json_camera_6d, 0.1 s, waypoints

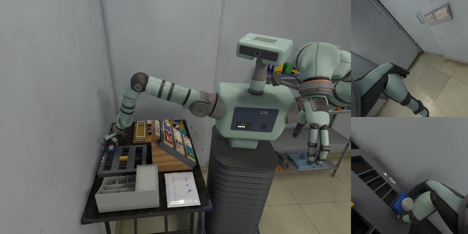R -378 180 1200, 0 89 46, -99 5 -10, 39, tips 13 13 105, 17 65 105, 4 65 105. L 299 66 476, -1 88 47, 12 -47 88, 81, tips 13 10 103, 18 -89 104, 3 -90 105. Base. Camera 783, 1 -88 -47
{"right": {"position": [-0.378, 0.180, 1.200], "rotation": [0.108, 0.460, -0.882, -0.994, 0.046, -0.097], "gripper": 0.039, "thumb": [0.013, 0.013, 0.105], "index": [0.017, 0.065, 0.105], "middle": [0.004, 0.065, 0.105]}, "left": {"position": [0.299, 0.066, 0.476], "rotation": [-0.992, -0.065, 0.104, 0.123, -0.468, 0.875], "gripper": 0.081, "thumb": [0.013, 0.010, 0.103], "index": [0.018, -0.089, 0.104], "middle": [0.003, -0.090, 0.105]}, "base": [0.000, 0.000, 0.000]}

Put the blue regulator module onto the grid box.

{"right": {"position": [-0.378, 0.187, 1.204], "rotation": [0.114, 0.471, -0.875, -0.993, 0.048, -0.103], "gripper": 0.024, "thumb": [0.017, 0.054, 0.089], "index": [0.017, 0.038, 0.097], "middle": [0.004, 0.050, 0.101]}, "left": {"position": [0.299, 0.067, 0.475], "rotation": [-0.993, -0.063, 0.105, 0.122, -0.468, 0.875], "gripper": 0.081, "thumb": [0.013, 0.010, 0.103], "index": [0.018, -0.089, 0.104], "middle": [0.003, -0.090, 0.105]}, "base": [0.000, 0.000, 0.000]}
